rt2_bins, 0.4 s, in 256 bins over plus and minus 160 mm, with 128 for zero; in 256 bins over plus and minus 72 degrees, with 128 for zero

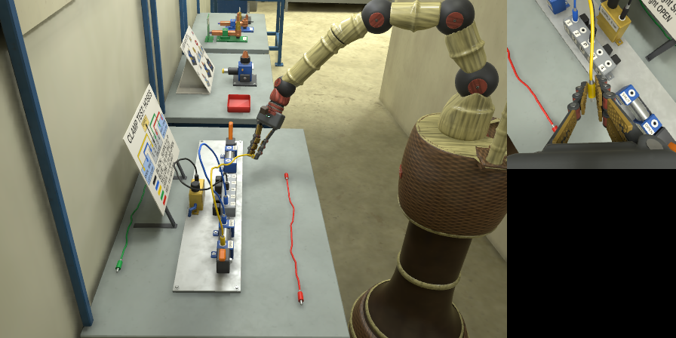R 756 22 987, 32 45 -84, 91 -39 14, 14. Base. Camera 520 1502 1880, 13 -83 -54, -98 -18 3

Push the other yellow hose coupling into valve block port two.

0 133 183 139 161 113 99 254 128 128 128
